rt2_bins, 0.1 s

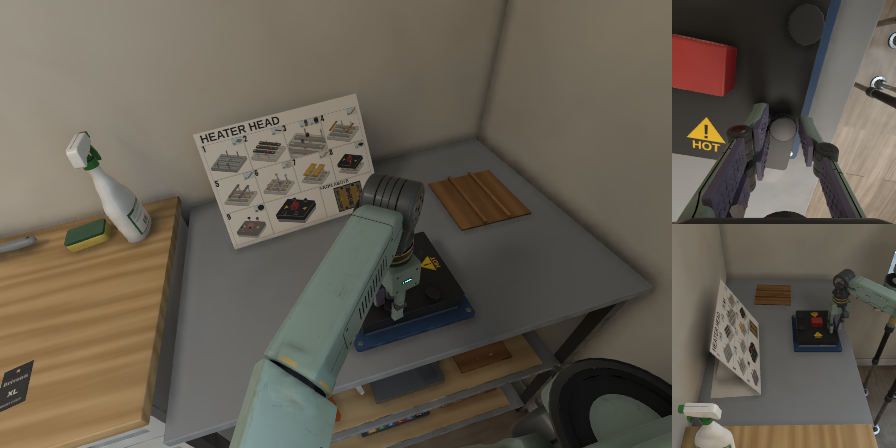R 513 113 932, 0 0 -100, -98 -19 0, 28. Base. Camera 211 235 1459, 71 -10 -69, -25 -96 -11

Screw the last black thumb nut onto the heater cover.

0 128 128 128 128 128 136 254 128 128 128
